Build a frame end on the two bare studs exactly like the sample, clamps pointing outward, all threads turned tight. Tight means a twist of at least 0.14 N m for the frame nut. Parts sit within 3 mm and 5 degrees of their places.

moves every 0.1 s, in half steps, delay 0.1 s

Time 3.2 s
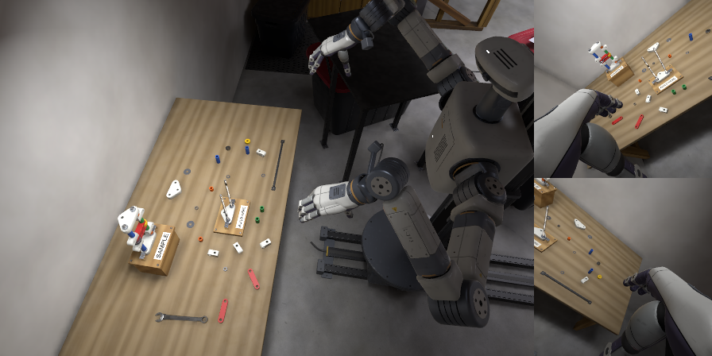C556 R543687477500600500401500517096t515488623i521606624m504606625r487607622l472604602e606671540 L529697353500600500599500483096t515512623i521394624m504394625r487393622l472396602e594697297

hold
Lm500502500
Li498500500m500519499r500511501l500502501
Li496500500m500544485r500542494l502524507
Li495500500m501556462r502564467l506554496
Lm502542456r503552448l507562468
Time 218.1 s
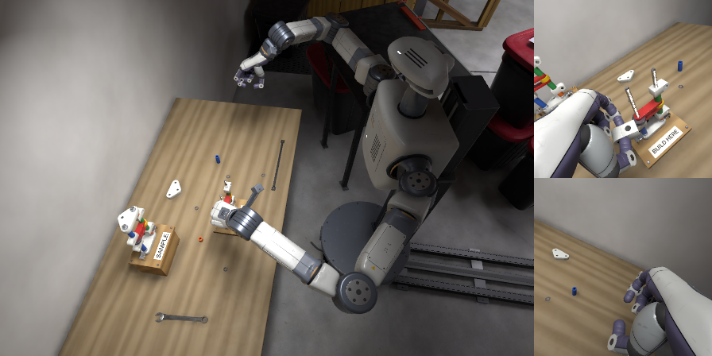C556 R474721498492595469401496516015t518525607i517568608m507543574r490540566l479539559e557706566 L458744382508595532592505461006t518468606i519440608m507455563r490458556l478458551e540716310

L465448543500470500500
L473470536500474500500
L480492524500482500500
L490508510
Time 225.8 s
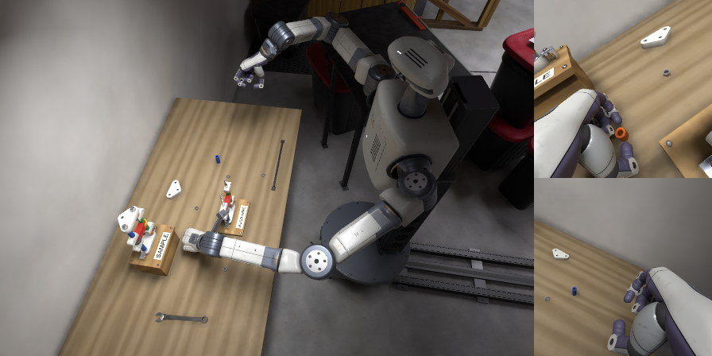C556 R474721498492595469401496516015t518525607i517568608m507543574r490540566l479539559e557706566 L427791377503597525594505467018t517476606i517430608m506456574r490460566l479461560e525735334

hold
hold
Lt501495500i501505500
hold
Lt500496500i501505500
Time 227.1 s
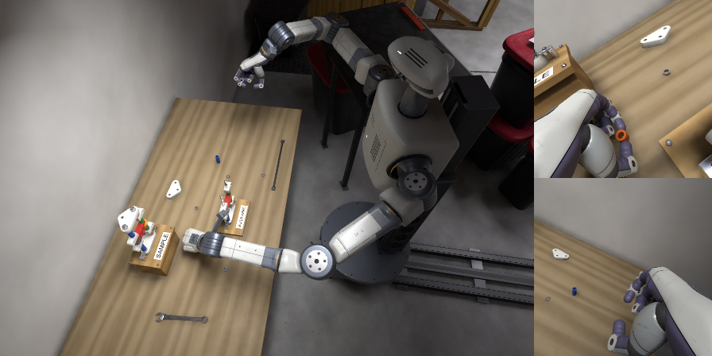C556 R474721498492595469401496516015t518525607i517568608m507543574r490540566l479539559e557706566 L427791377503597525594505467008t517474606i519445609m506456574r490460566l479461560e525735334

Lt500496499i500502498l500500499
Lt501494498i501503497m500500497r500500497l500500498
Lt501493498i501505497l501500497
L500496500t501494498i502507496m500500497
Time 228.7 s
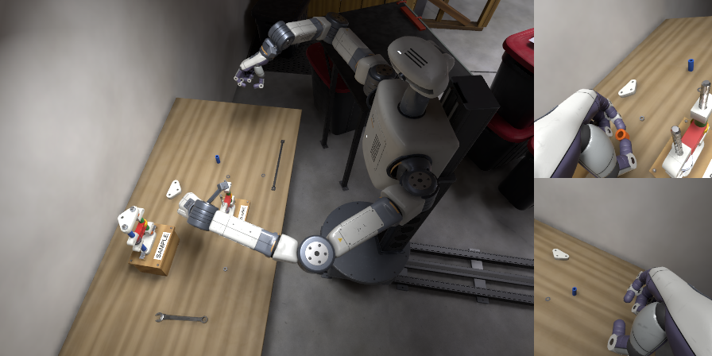C556 R474721498492595469401496516015t518525607i517568608m507543574r490540566l479539559e557706566 L434752390511597522577505436006t517471607i518444609m506456566r490459559l479459553e522719333

L541418545500520500500
L551432547500518498500
L559444549500514498500
L557468541500510500500i501506497r500499499e512488480
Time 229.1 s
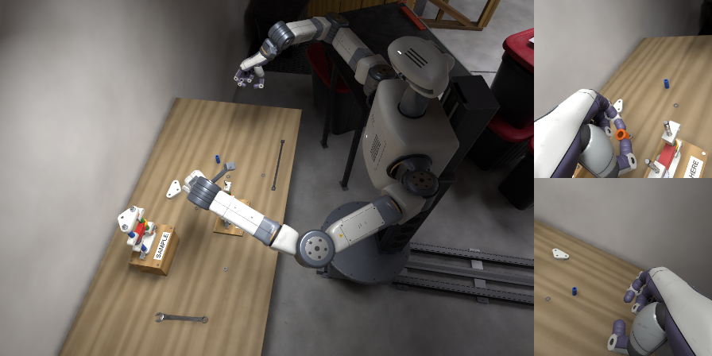C556 R474721498492595469401496516015t518525607i517568608m507543574r490540566l479539559e557706566 L444735400515597520567505426006t517471607i518444609m506456566r490459559l479459553e521713334

L547494533500506500500
L532512521t499497498i501507496m500499499l500500499
L514520512502502498500t499498499i501506497
L504514502
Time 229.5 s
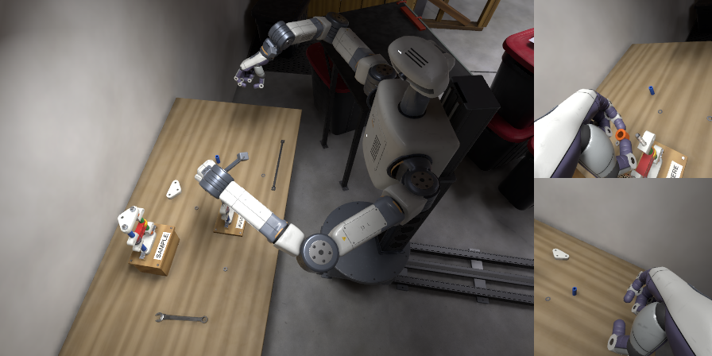C556 R474721498492595469401496516015t518525607i517568608m507543574r490540566l479539559e557706566 L451735405515597519565505424006t517471607i518444609m506456565r490458559l479459553e522712331

L500508500m500500501
Ll500500501
hold
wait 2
L502502504498500502500
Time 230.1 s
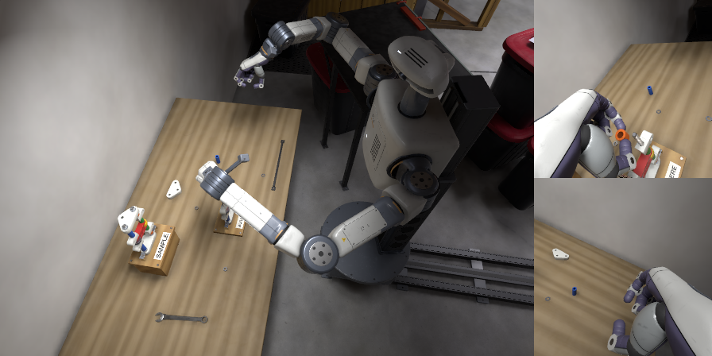C556 R474721498492595469401496516015t518525607i517568608m507543574r490540566l479539559e557706566 L452736406515597520564506424006t517471607i518444609m506455566r490458558l478459553e522714331

L506502508496500504500
L508502510496500504500
L508504510496500504500
L506504508496500504500
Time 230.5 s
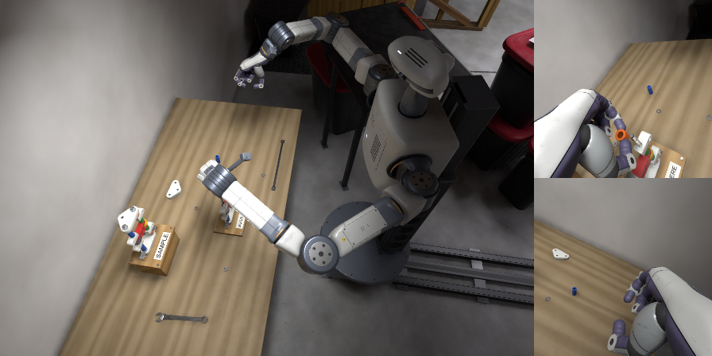C556 R474721498492595469401496516015t518525607i517568608m507543574r490540566l479539559e557706566 L453737407513597518564505424006t517471607i518444609m506455566r490458559l478459553e523713331

L504504508
L502504506498498502500
L502506504
L502506502500500502500
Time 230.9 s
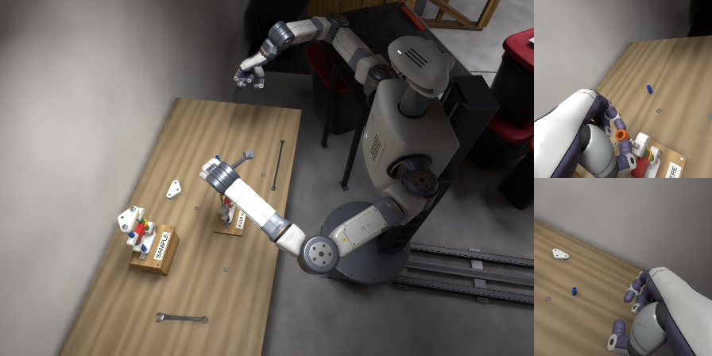C556 R474721498492595469401496516015t518525607i517568608m507543574r490540566l479539559e557706566 L453738408511598516564505424006t517471607i518444609m506455566r490458559l478459553e523713331

L502506500
L500508500
L500508500
L500508500
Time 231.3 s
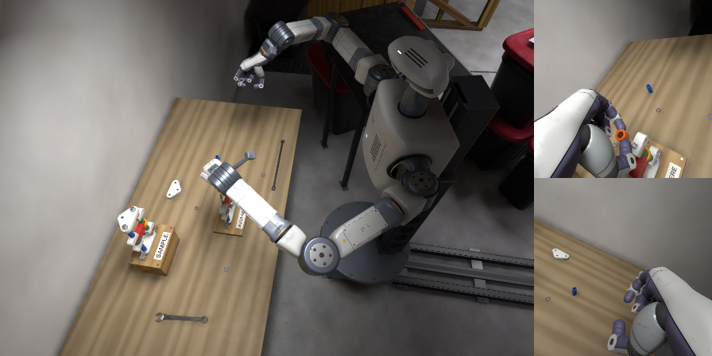C556 R474721498492595469401496516015t518525607i517568608m507543574r490540566l479539559e557706566 L454739408511598516564506424006t517471607i518444609m506455566r490458559l478459553e523714330

L500506500
L500506500
hold
hold
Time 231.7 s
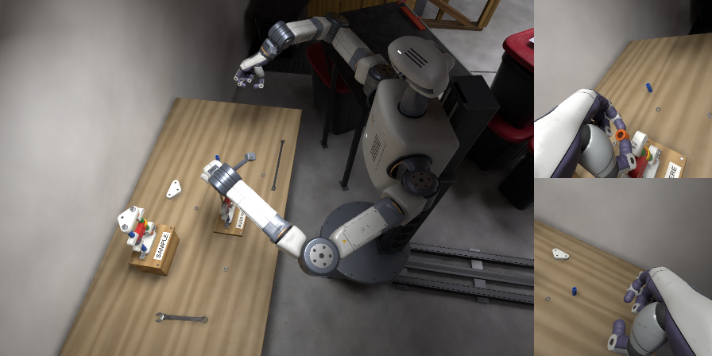C556 R474721498492595469401496516015t518525607i517568608m507543574r490540566l479539559e557706566 L454741408511598516564506424006t517471607i518444609m506455566r490458559l478459553e523715330

hold
L500512500
L500526500
L500540498
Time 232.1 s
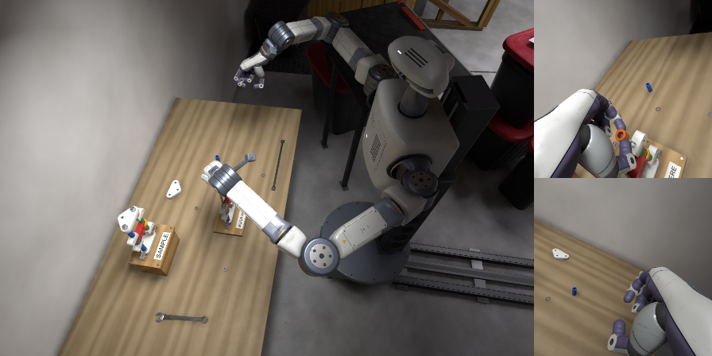C556 R474721498492595469401496516015t518525607i517568608m507543574r490540566l479539559e557706566 L454742408511598516564506424006t517471607i518444609m506455566r490458559l478459553e523715330

L500544498
L500534500
L500520500
L500506500
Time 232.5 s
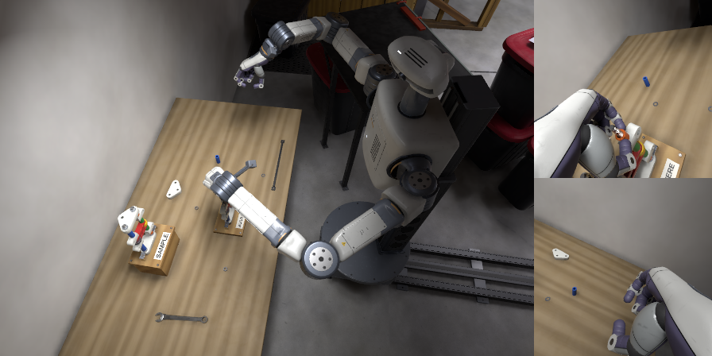C556 R474721498492595469401496516015t518525607i517568608m507543574r490540566l479539559e557706566 L454749408511598516564506424006t517471607i518444609m506455566r490458559l478459553e524720329

hold
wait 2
Lt500499499i501503498
Lt500501500i500501500
Lt500502500i500498500
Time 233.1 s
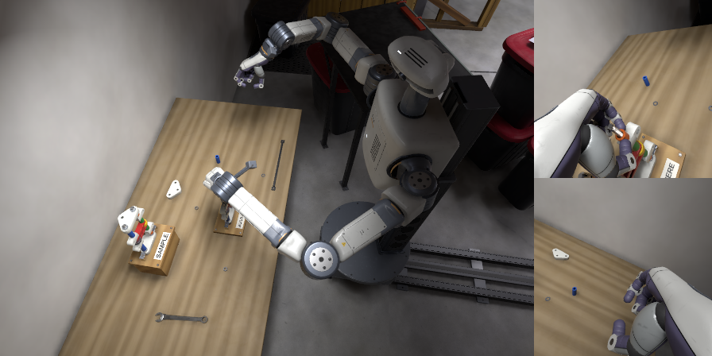C556 R474721498492595469401496516015t518525607i517568608m507543574r490540566l479539559e557706566 L454750408511598516564506424006t517471607i519444609m506455566r490458559l478459553e524720329

Lt499505501i499496500
Lt499510501i498484499m500500502r500500502l500500501
Li498486499m500502504r500502503l500501504
Lt500501499i499491499m500501505r500502504
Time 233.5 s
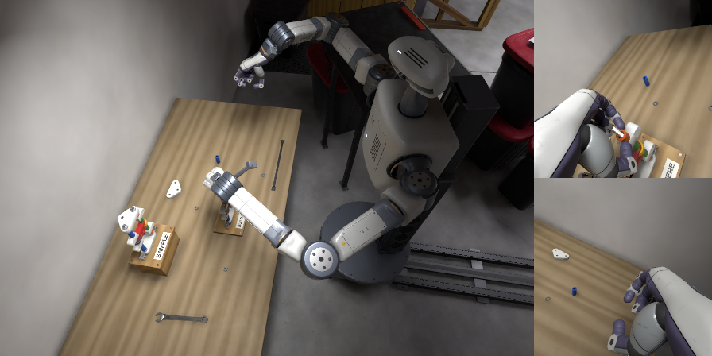C556 R474721498492595469401496516015t518525607i517568608m507543574r490540566l479539559e557706566 L454750408511598516564506424014t516476608i518439609m506455566r490458559l478459554e524720329

Lt501496498m500500505r500502504l501501504
Li500501499m500500504
Lm500500503r500500502
Lr500500502l500500501
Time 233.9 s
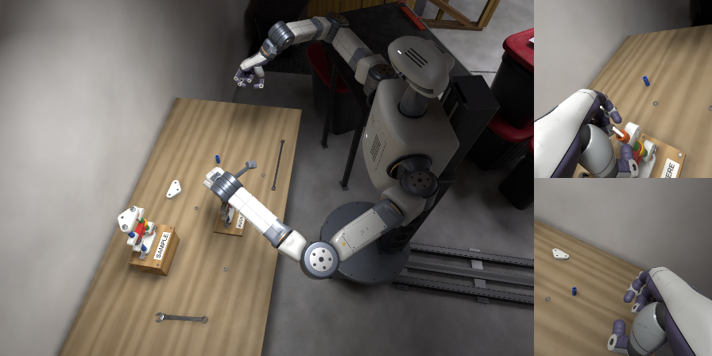C556 R474721498492595469401496516015t518525607i517568608m507543574r490540566l479539559e557706566 L454750408511598516564506424018t517476606i517430608m506457574r490460564l479461559e524720329

hold
L498496498
L494488496r500499501
L478482494500496500500e490482510
L458478497500490498500
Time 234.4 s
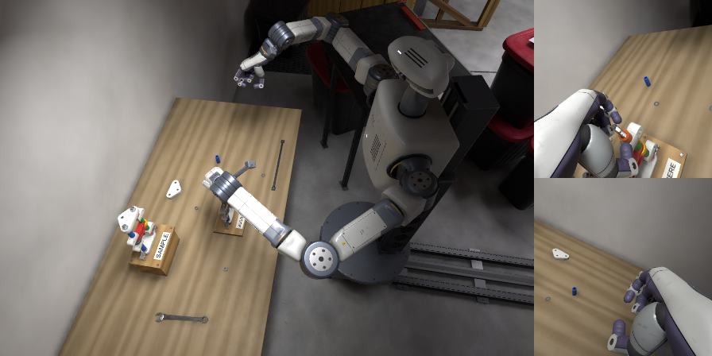C556 R474721498492595469401496516015t518525607i517568608m507543574r490540566l479539559e557706566 L452748408510598516565506424018t517476606i517430607m506457574r490460566l478461559e523719330

L436490511502482496500
L423510533504472496500
L421530553504464496500
L425538563504460498500
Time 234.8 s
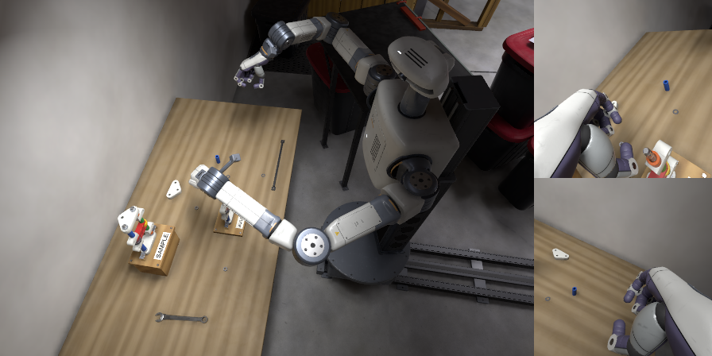C556 R474721498492595469401496516015t518525607i517568608m507543574r490540566l479539559e557706566 L438749413511597520577505437018t517476606i517430607m506457574r490460566l478461559e517717342

L445540569506462498500
L467538577508462496500e483504556
L491536584510462496500
L512532590510462498500
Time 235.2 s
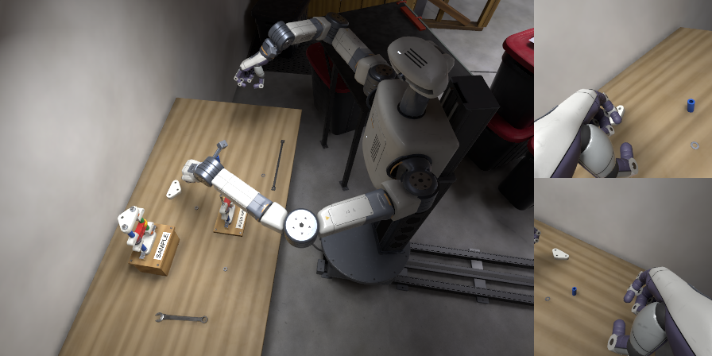C556 R474721498492595469401496516015t518525607i517568608m507543574r490540566l479539559e557706566 L430756428507596527591505460018t517476606i517430607m506457574r490460566l478461559e513718354

L526532596510462498500
L526534596510462498500
L520538594508462500500
L516546588508464500500
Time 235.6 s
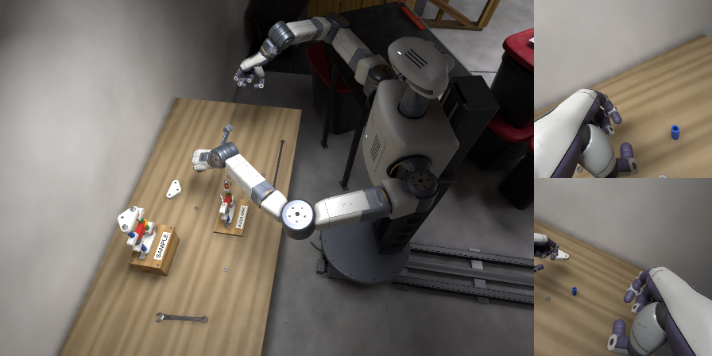C556 R474721498492595469401496516015t518525607i517568608m507543574r490540566l479539559e557706566 L434762445502594534598505481018t517476606i517430607m506457574r490460566l478461559e512720359

L511548574506472500500e497518562
L507548554504480500500
L503536534502488500500
L502528518
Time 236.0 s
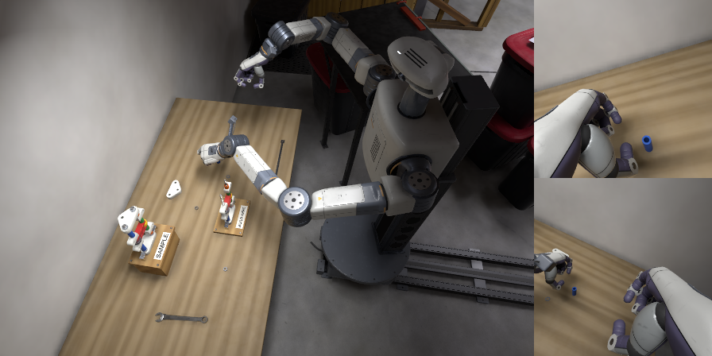C556 R474721498492595469401496516015t518525607i517568608m507543574r490540566l479539559e557706566 L435772459495593537600505500018t517476606i517430607m506457574r490460566l478461559e511724374

L500516506
hold
L498500500
hold
hold
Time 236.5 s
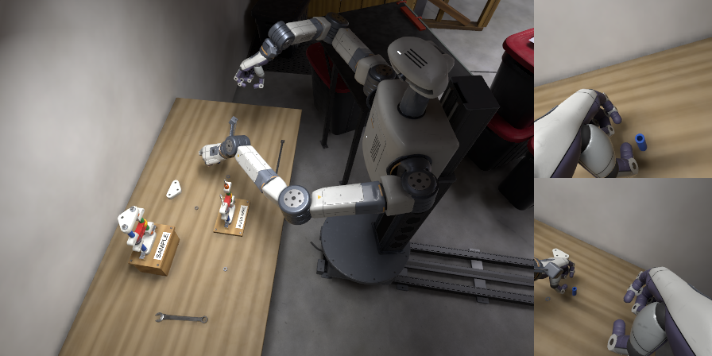C556 R474721498492595469401496516015t518525607i517568608m507543574r490540566l479539559e557706566 L435774460495593537600505501018t517476606i517430607m506457574r490460566l478461559e512726375

L500510508
L500522516
L500540524
L500550524
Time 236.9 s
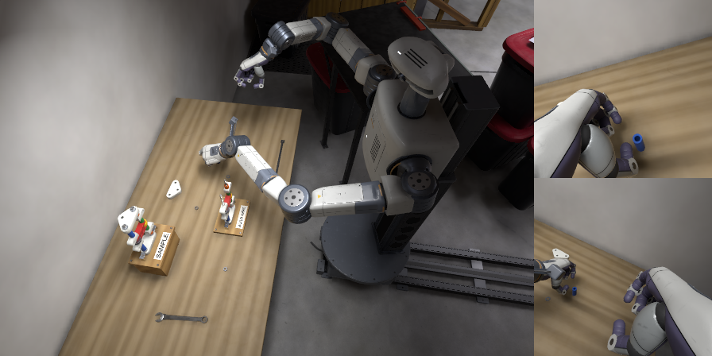C556 R474721498492595469401496516015t518525607i517568608m507543574r490540566l479539559e557706566 L435777462495593537600505500018t517476606i517430607m506457574r490460566l478461559e512728378

L500554518
L500546510
L500532504
L500518502
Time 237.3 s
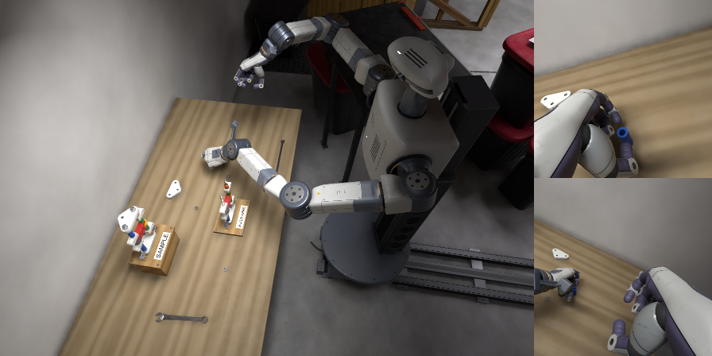C556 R474721498492595469401496516015t518525607i517568608m507543574r490540566l479539559e557706566 L435787465495593537600505500018t517476606i517430607m506457574r490460566l478461559e514733383

hold
L500502498
Le498492498
hold
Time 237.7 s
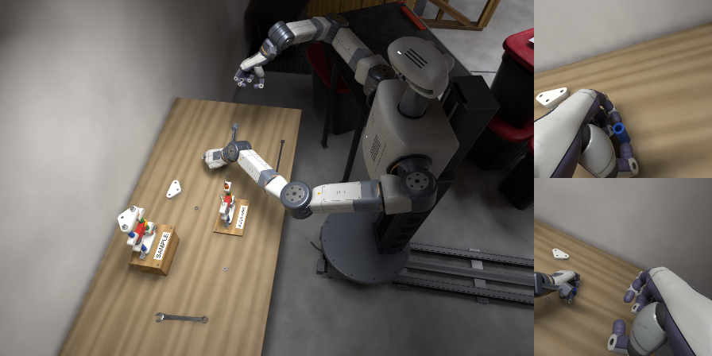C556 R474721498492595469401496516015t518525607i517568608m507543574r490540566l479539559e557706566 L435788466495593537600505500018t517476606i517430607m506457574r490460566l478461559e514733383

hold
hold
hold
Lt501495500i501505500
hold
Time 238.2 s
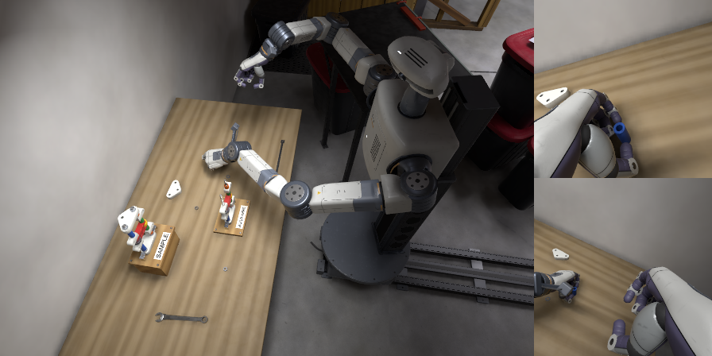C556 R474721498492595469401496516015t518525607i517568608m507543574r490540566l479539559e557706566 L435788465495593537600505501018t517476606i517430607m506457574r490460566l478461559e514732383

hold
Li500505500
Lt500499500
Lt500498500i500505500
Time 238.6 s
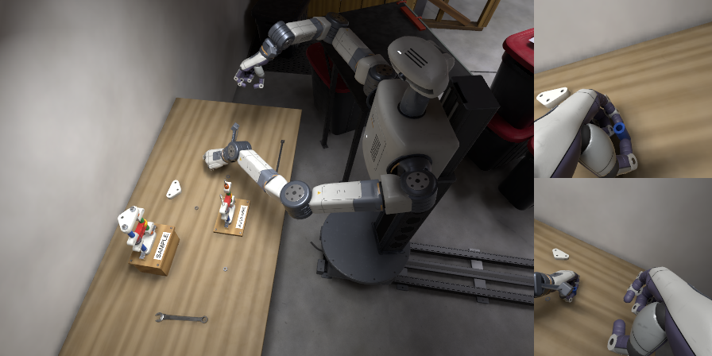C556 R474721498492595469401496516015t518525607i517568608m507543574r490540566l479539559e557706566 L435788465495593537600505501009t518471606i518437608m506457574r490460566l478461559e514732383

Lt500497500i501505500
Lt500496500i501505500
Lt500496500i501505500
Lt500499499i500502499r500500499
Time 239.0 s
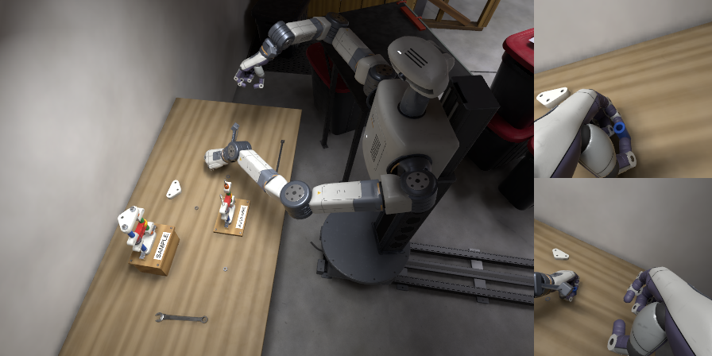C556 R474721498492595469401496516015t518525607i517568608m507543574r490540566l479539559e557706566 L435788465495593537600505501005t518468607i519441608m506457574r490460566l478461559e514732383

Lt500496498i500504497m500500497r500500497l501500498
Lt501493496i501507495
L500500500i501506496m500500497r500500497l501499497
L500492500t501492497i502509496m500500497r500500497
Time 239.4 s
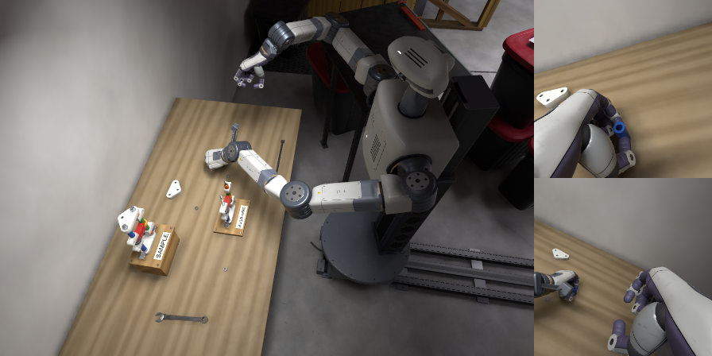C556 R474721498492595469401496516015t518525607i517568608m507543574r490540566l479539559e557706566 L435788465495593537600505501004t518468606i518441608m506457572r490460564l479461558e514732383

L500480498m500500497r500500497l501500498
L500462488m500500497r500500497l500500498
L504448476m500500497r500500497l500500498
L507434454
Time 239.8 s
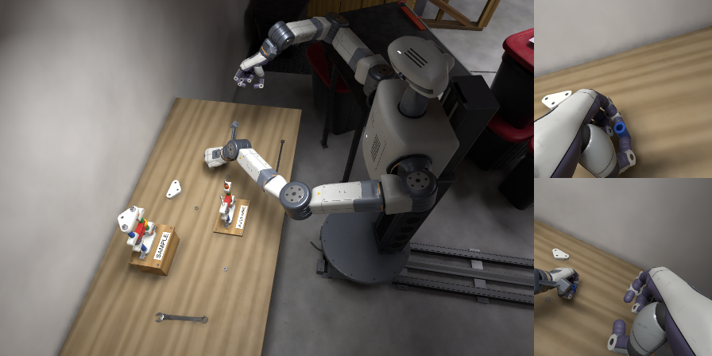C556 R474721498492595469401496516015t518525607i517568608m507543574r490540566l479539559e557706566 L435782463495593537600505501004t518468607i519441608m506456568r490460560l479460554e512729379

L511430436500498500500m500500497r500499497l500499498
L513430422e498460408
L517434418
L517436418m500499498r500499498l500499498
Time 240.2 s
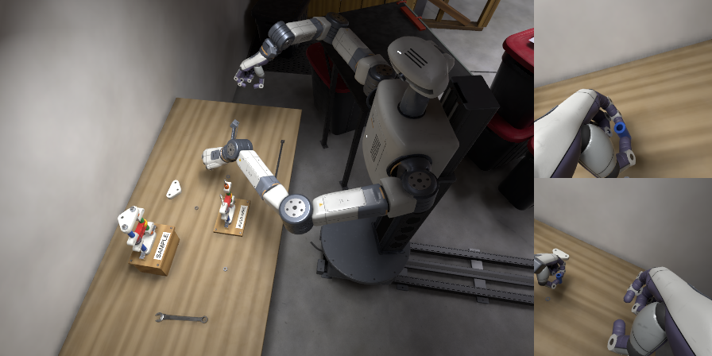C556 R474721498492595469401496516015t518525607i517568608m507543574r490540566l479539559e557706566 L438768449494593537600506502004t518468607i519441608m506456565r490459557l478459552e512722362

L517436418500500498500
L517434424
L517428426500498500500t501492496m500499499r499498499e519464430
L519424432e519458438
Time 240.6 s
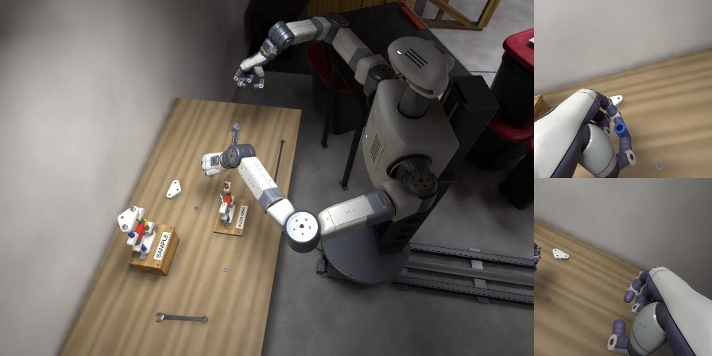C556 R474721498492595469401496516015t518525607i517568608m507543574r490540566l479539559e557706566 L442754433494593537600506502004t518468607i519441608m506455563r490458556l478458551e515716346

L519422434e521458442
Re502496500 L519428430e529466439
L519432422500502498500e531470437
Re506490502 L521442416e537474435
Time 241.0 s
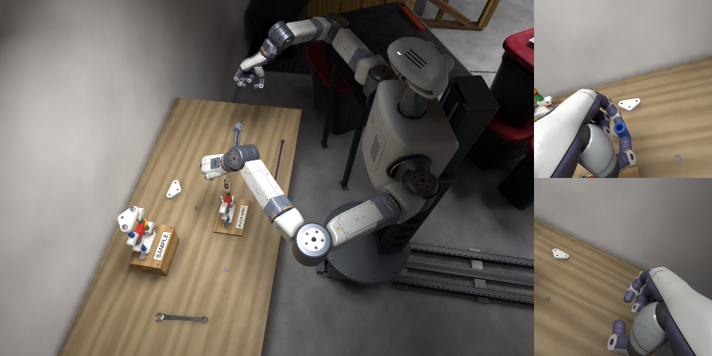C556 R474721498492595469401496516015t518525607i517568608m507543574r490540566l479539559e557705566 L445740419494593537600506503004t518467607i519441608m506455563r490457555l478458551e521709333

L520452412e543480433
Re498506500 L518464410500502500500
L517472416
L515492428
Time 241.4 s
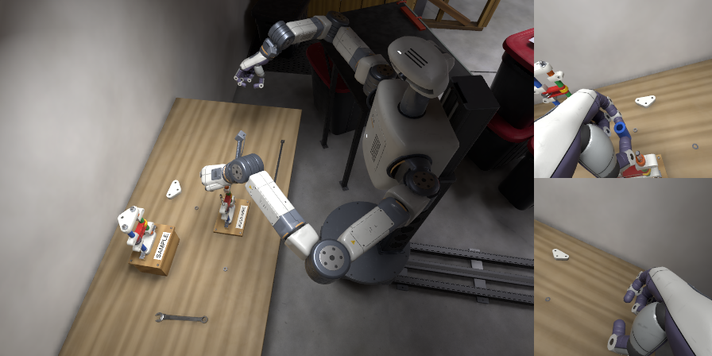C556 R474721498492595469401496516015t518525607i517568608m507543574r490540566l479539559e557706566 L450731401494593537600506501004t518467607i519441608m506455563r490457555l478458551e530706321

L511506446
L505514470
L502514486
L500510498
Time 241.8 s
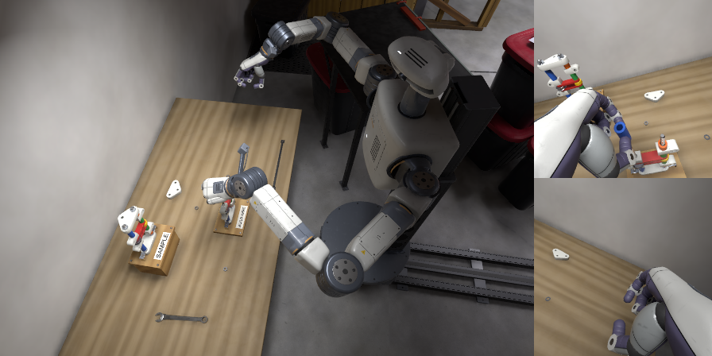C556 R474721498492595469401496516015t518525607i517568608m507543574r490540566l479539559e557706566 L451733393494593537600506501004t518467607i519441608m506455563r490457555l478458551e534708316

hold
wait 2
L500500500
L500504500500502498500
L500506500498502496500
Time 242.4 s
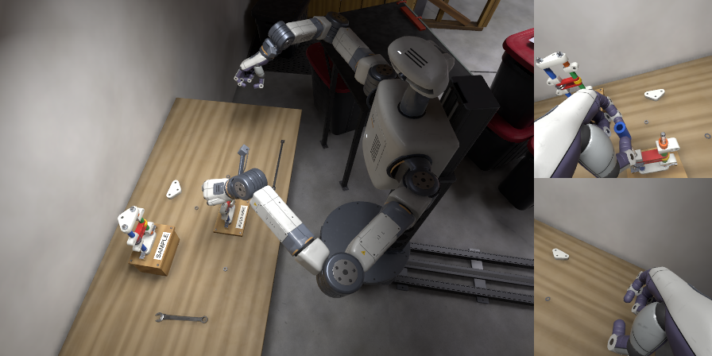C556 R474721498492595469401496516015t518525607i517568608m507543574r490540566l479539559e557706566 L451734393494593537600505501004t518467607i519441608m506455563r490457555l478458551e534708316

L498508500
L498508498
L500510498
L500508498
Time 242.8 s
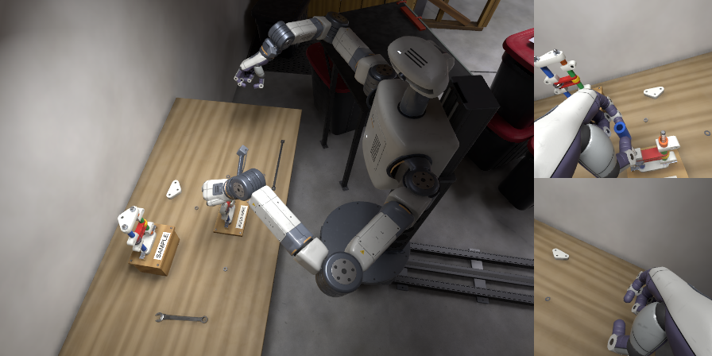C556 R474721498492595469401496516015t518525607i517568608m507543574r490540566l479539559e557706566 L451735393496593536600504500004t518467607i519441608m506455563r490457555l478458551e534708316

L500508500
L500508500
L500508502
L500508500
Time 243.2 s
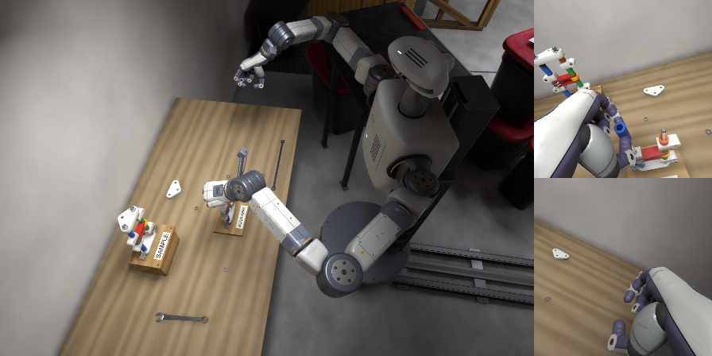C556 R474721498492595469401496516015t518525607i517568608m507543574r490540566l479539559e557706566 L451737393496593536600504500004t518467607i519441608m506455563r490457555l478458551e534709316

hold
hold
hold
L500510500
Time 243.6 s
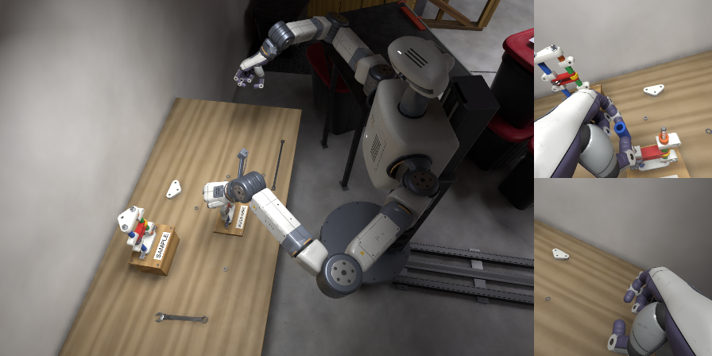C556 R474721498492595469401496516015t518525607i517568608m507543574r490540566l479539559e557706566 L451738393496593536600504500004t518467607i519441608m506455563r490457555l478458551e534710316

L500524500
L500546500
L500558500
L502562500e504522498
